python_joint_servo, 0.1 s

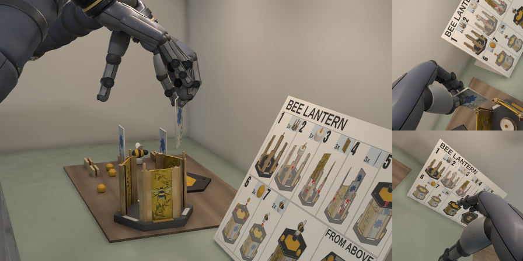R joints 76 52 -42 106 -117 101 -140, 554 -281 314, 0 0 -100, 100 0 0, 96, tips 15 -12 123, 21 106 124, 4 106 125, -13 107 122, -28 104 102. L joints 88 11 -71 73 56 -77 31, 668 -18 252, 9 8 -99, -90 43 -4, 0, tips 15 -41 124, 24 -54 125, 6 -55 125, -10 -43 55, -22 -42 50. Torso joints 636. Camera 386 -1223 470, 25 94 -22, 97 -26 -1
right.servo_j([1.334, 0.900, -0.741, 1.859, -2.040, 1.766, -2.452])
right.gripper.move(0.096)
right.move_thumb(0.015, -0.012, 0.123)
right.move_index(0.021, 0.106, 0.124)
right.move_middle(0.004, 0.106, 0.125)
right.move_ring(-0.013, 0.107, 0.122)
right.move_little(-0.028, 0.104, 0.102)
left.servo_j([1.538, 0.199, -1.231, 1.270, 0.978, -1.348, 0.546])
left.gripper.move(0.000)
left.move_thumb(0.015, -0.041, 0.124)
left.move_index(0.024, -0.054, 0.125)
left.move_middle(0.006, -0.055, 0.125)
left.move_ring(-0.010, -0.043, 0.055)
left.move_little(-0.022, -0.042, 0.050)
torso.move(0.636)

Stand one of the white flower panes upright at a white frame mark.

right.servo_j([1.333, 0.901, -0.740, 1.859, -2.039, 1.766, -2.452])
left.servo_j([1.515, 0.199, -1.242, 1.276, 0.955, -1.322, 0.548])
left.move_thumb(0.017, -0.052, 0.120)
left.move_index(0.022, -0.048, 0.123)
left.move_middle(0.005, -0.050, 0.123)
left.move_ring(-0.010, -0.043, 0.056)
left.move_little(-0.021, -0.042, 0.051)
